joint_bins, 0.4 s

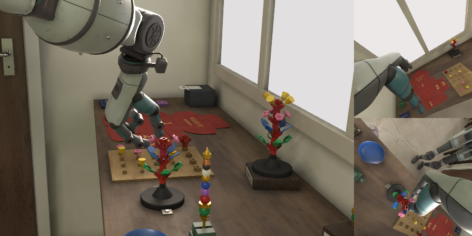R joints 103 60 -104 108 -82 63 36, 650 -256 153, 58 32 -75, -81 8 -59, 6, tips 22 39 153, 24 75 155, 9 56 79. L joints 90 52 -37 121 67 -110 51, 611 251 537, 0 0 -100, -100 0 0, 119, tips 22 14 152, 30 -130 154, 6 -130 154. Torso joints 528. Camera 481 -1182 463, 23 93 -27, 97 -24 2

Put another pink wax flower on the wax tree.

128 128 128 128 128 128 128 19 127 123 129 128 133 129 128 128 128 128 128 128 128 128 128 128 255 128 128 128 128 128 128 128 128 128 128
